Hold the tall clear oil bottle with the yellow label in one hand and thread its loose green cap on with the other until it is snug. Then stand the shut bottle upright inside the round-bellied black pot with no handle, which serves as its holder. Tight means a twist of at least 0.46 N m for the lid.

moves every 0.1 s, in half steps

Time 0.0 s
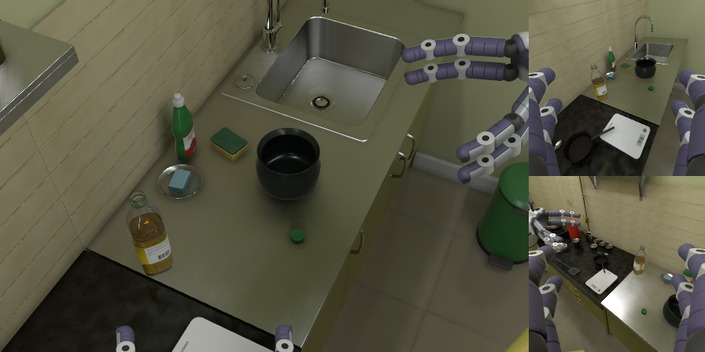C550 R572677435406528479478499598201t529383735i529616735m471616735r471384735e699735522 L476713346490525596599513507202t529617735i529383734m471383734r471617734e465805233

Rt500501500i500499500m500499500r500501500 Lt500499500i500501500m500501500r500499500
R495508504503500498500t500512500i500488500m500488500r500512500 L497498510t500488500i500512500m500512500r500488500
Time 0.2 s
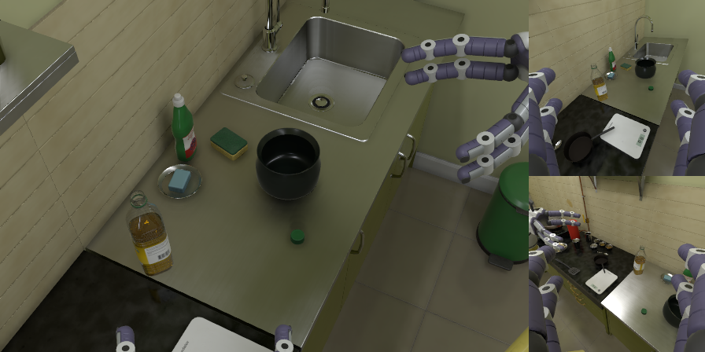C550 R572677435406528480478498598201t529385735i529615735m471615735r471385735e699736522 L476713346490525596599513507202t529616735i529384735m471384735r471615735e465805233

R490520510505500494500 L493494525i500512500m500512500r500488500
R478540521509500486500t500510499i500490499m500490499r500510499 L486486552500502497500t500490500i500511500m500511500r500489500
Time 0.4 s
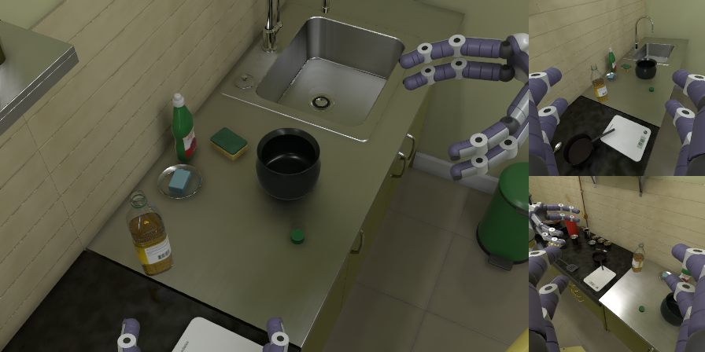C550 R571680437407532480478496597184t529395735i529605735m471605735r471395735e699735522 L475712350491526596599513506185t529605735i529395735m471395735r471605735e464803233

R465562533515500477500t500506499i500490499m500490499r500510499 L480480579499504496500t500494500i500511500m500511500r500489500
R455576540520500470500t500505500i500489500m500489500r500511500 L475474595499502496500t500495500i500511500m500511500r500489500
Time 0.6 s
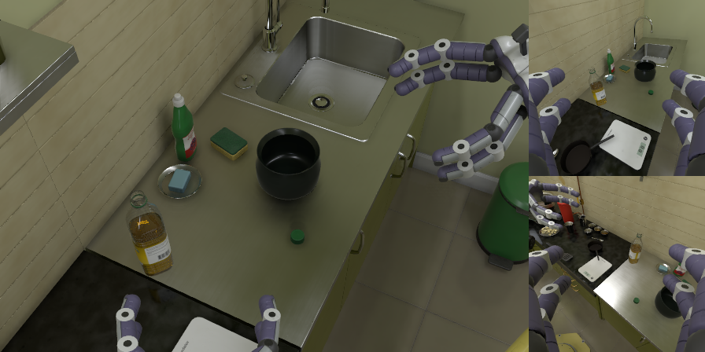C550 R567688441411542482477492597173t529399734i529598734m471598734r471402734e697734522 L472710359493528596599511504174t529601735i529402735m471402735r471598735e461796231

R451584541521502468500t500506500i500488500m500488500r500512500 L473472602501502494500t500494500i500511500m500511500r500489500
R455578537520500470500t500508500i500488500m500488500r500512500 L475472595504502495500t500493500i500511500m500511500r500489500
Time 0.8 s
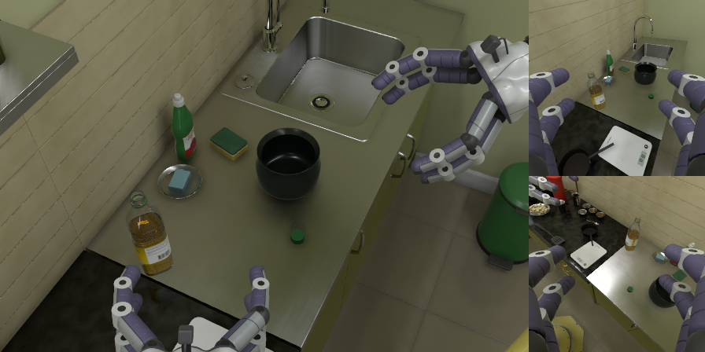C550 R562698445417553486475487596161t529403734i529591735m471591735r471409735e692732522 L469707370494529595600508504163t529597735i529409735m471409735r471591735e457784229

R460572534523500474500t500508500i500488500m500488500r500512500 L476474586505502496500t500492500i500511500m500511500r500489500e471448518
R465568530522498476500t500508500i500488500m500488500r500512500 L480476581506504498500t500492500i500504500m500504500r500491500e477452516
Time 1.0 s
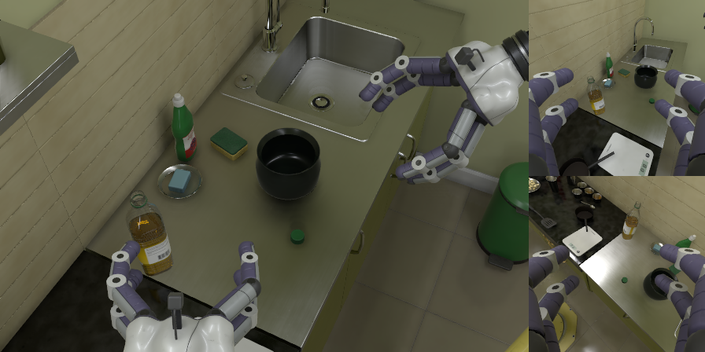C550 R558706449422562489472482594148t529409734i529583734m471583734r471417734e688731522 L467705380495530595600507503150t529592735i529416735m471416735r471584735e453775229

R468560528520498480500t500508500i500488500m500488500r500512500 L482478575508504497500t500492500i500504500m500504500r500496500e481460519
R470556524519496481500t500509500i500488500m500488500r500512500 L483478569505502496500t500491500i500504500m500504500r500497500e476474542
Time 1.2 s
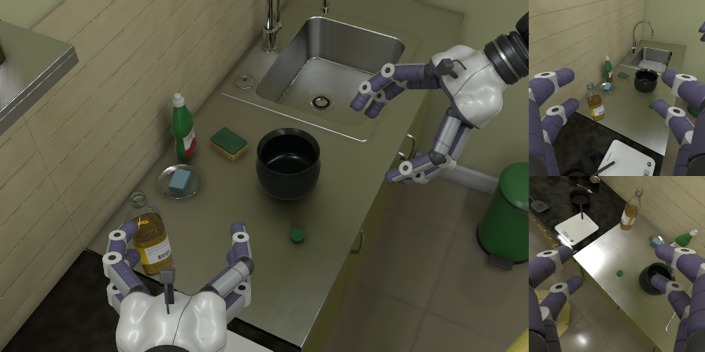C550 R555713452427568492469477592135t529414734i529575734m471575734r471425734e684730521 L465703387497530595600506502144t529586735i529417735m471417735r471582735e451768231

R472558523520494483500t500510500i500488500m500488500r500512500 L485482568505502496500t500501500r500496500
R467568526523490481500t500510500i500488500m500488500r500512500 L479484580505502496500t500490501i500520500m500520500r500479500
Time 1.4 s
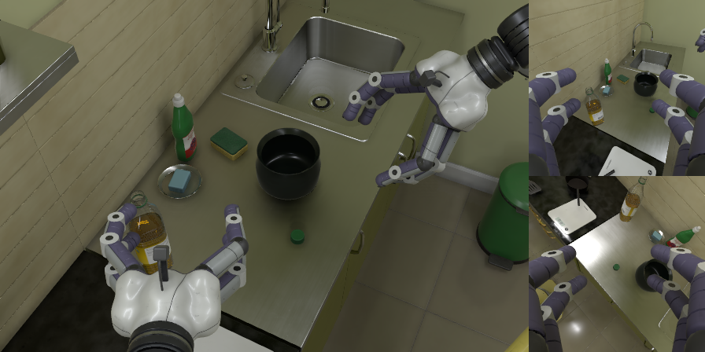C550 R552719455432573495464473589121t529421734i529568734m471568734r471432734e681729521 L463701395498530595600504501140t529585735i529420735m471420735r471579735e447766238

R462582530531486478500t500510500i500488500m500488500r500512500 L472490594504502495500t500496500i500501500m500501500r500500499
R459592532534480475500t500510500i500488500m500488500r500512500 L462510601501500494500t500494499i500505500m500505500r500497500
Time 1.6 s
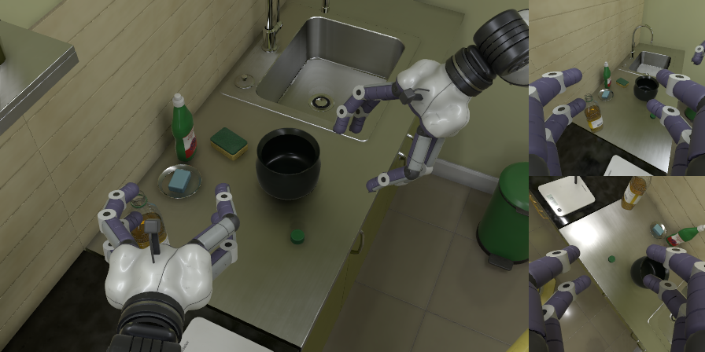C550 R548729458439580499455466583107t529428734i529560734m471560734r471440734e676729520 L460700405500530595600502500127t529579735i529426735m471426735r471573735e444766249

R461592531534476478500t500511500i500488500m500488500r500512500 L458540595502498496500t500502499i500491500m500491500r500511500
R463590527534474478500t500512500i500488500m500488500r500512500 L457566571503496498500r500506500
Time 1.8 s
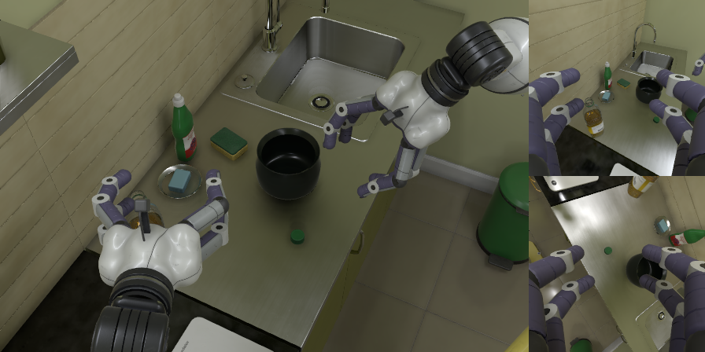C550 R545737461445583502446463576096t529433734i529555734m471555734r471445734e671729519 L456704413500531595600501500128t529579735i529425735m471425735r471575735e443768258

R463588524534472478500t500512500i500488500m500488500r500512500 L460590544504494499500
R460592524531470478500t500512500i500495500m500495500r500505500 L459604522504492499500
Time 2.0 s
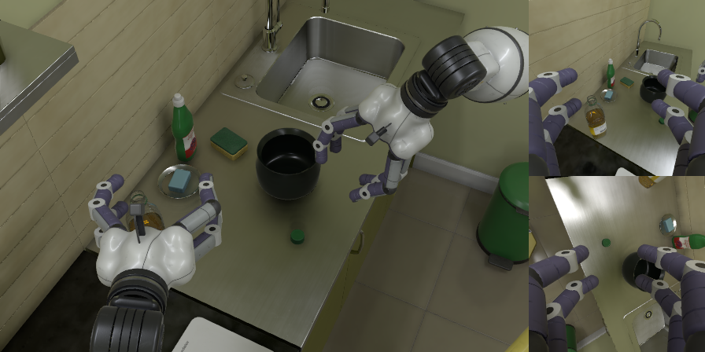C550 R540750465454588508432459561077t529443734i529546735m471546735r471454734e666730518 L451716419498530595600500502134t529580735i529420735m471420735r471580735e444773258

R459594525527470476500t500512500i500495500m500495500r500505500 L464612511504492499500e530564453
R458596523523472474500t500512500 L468610506503492500500
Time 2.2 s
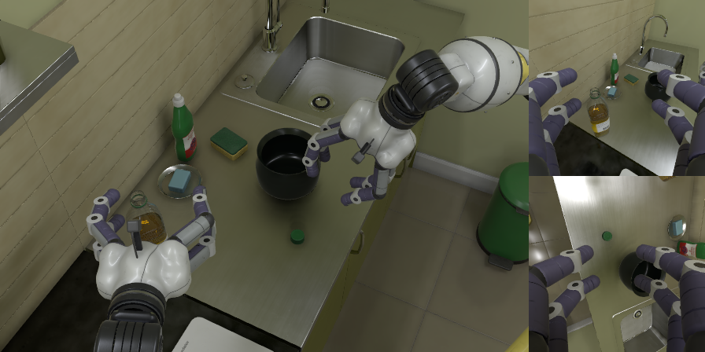C550 R536760468462592511422461548067t529451734i529544734m471544734r471456734e661731516 L447728420496529596600500504135t529580735i529420735m471420735r471580735e447780253

R455598520520472473500t500503500i500493499m500493499r500507499 L466612505500492500500
R454600521513472473500t500511497i500479495m500479495r500521495 L466610505500492500500
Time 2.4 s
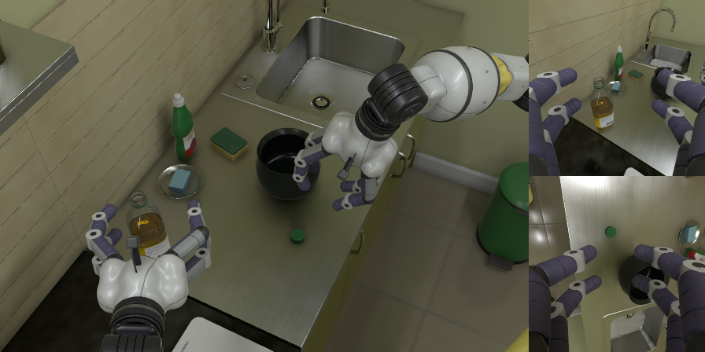C550 R531771470470595513413468537059t529454734i529540734m471540734r471460734e654732514 L443739421494529595600500507135t529580735i529420735m471420735r471580735e450785248

R454600521507474473500t500505499i500494499m500494499r500506499 L468612506500492500500
R453604520504478472500t500501501i500507502m500507502r500493502 L466614507500492500500
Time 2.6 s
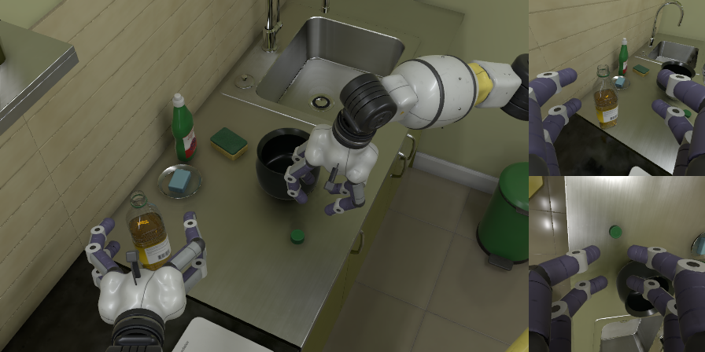C550 R527782472480597511407478528046t529460733i529532732m471532732r471468732e648734511 L440751422491529595600500509135t529580735i529420735m471420735r471580735e454790244

R451602518500480473500m500513503 L465614506500492500500
R455596516498482477500e440498469 L468604504500494500500e531544478
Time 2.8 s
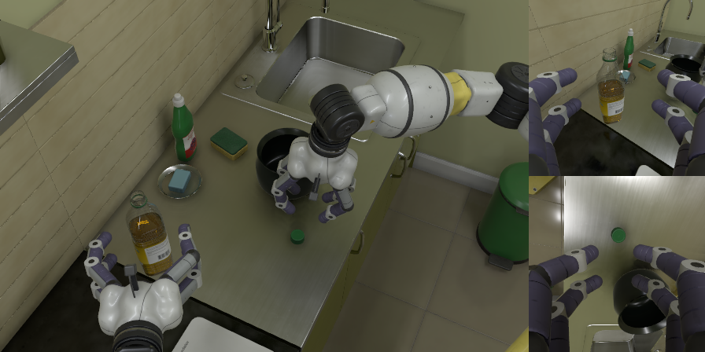C550 R522793474491599509403489520058t529457735i529541735m471541735r471459735e640737508 L436764422489529595599500512135t529580735i529420735m471420735r471580735e457795241

R462586515496486481500e446492470 L474592504500494500500
R471560511498490487500i500501500r500499500 L480568502
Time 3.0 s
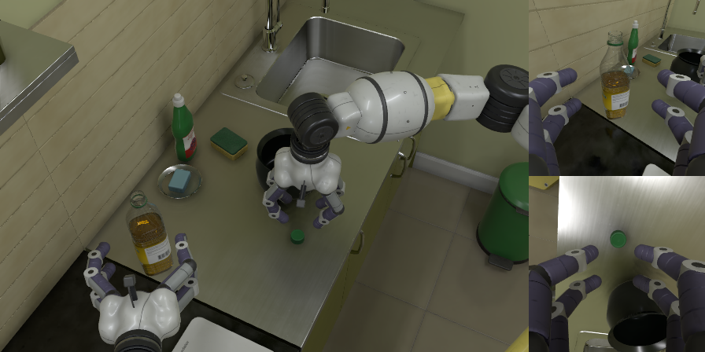C550 R519802475499600506401498516059t529457735i529542735m471542735r471458735e633736504 L433773423488529595599500513135t529580735i529420735m471420735r471580735e460799239

R480540507498494494500 L486546501497496500500
R491520504499496498500 L493522500
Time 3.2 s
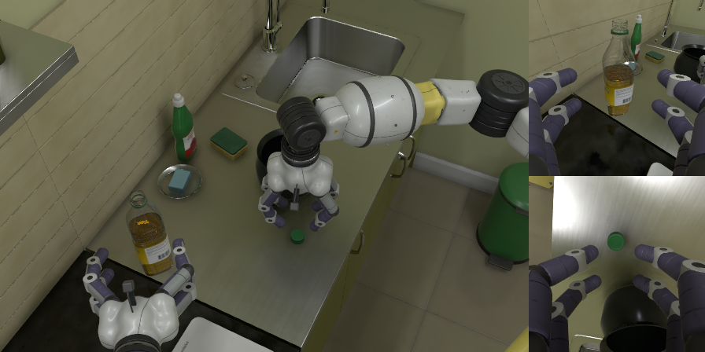C550 R517806476502600505401501513059t529457735i529542735m471543735r471458735e630737502 L431777423487529595599500514135t529580735i529420735m471420735r471580735e461802238

L500508500
hold
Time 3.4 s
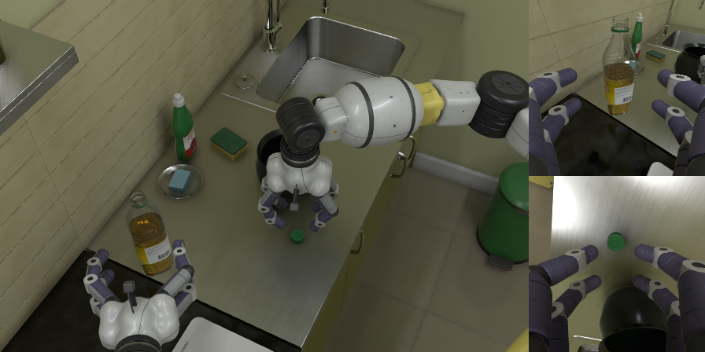C550 R517806476501600505401501513059t529457735i529542735m471543735r471458735e629738501 L431777423486529595599500514135t529580735i529420735m471420735r471580735e462802238

hold
hold
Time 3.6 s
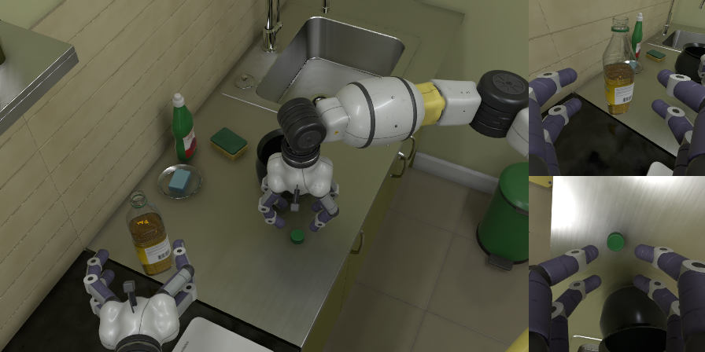C550 R517806476501600505401500513059t529457735i529542735m471543735r471458735e630738502 L431777423486529595599500514135t529580735i529420735m471420735r471580735e461802238

R498502501 Le496482491
Le488458479
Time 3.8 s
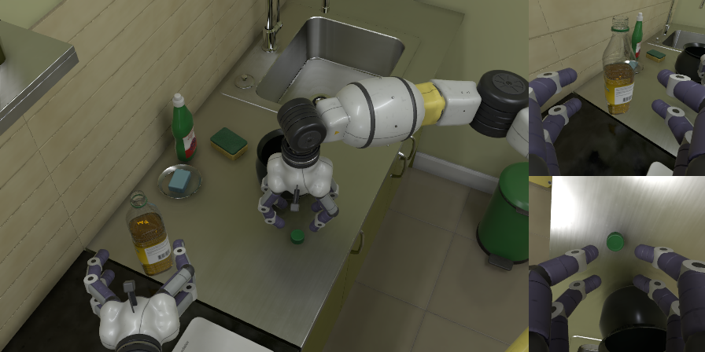C550 R517806476501600505401500513059t529457735i529542735m471543735r471458735e630738502 L431777423486529595599500515135t529580735i529420735m471420735r471580735e461801237

Le480442473
L500500500e479440471
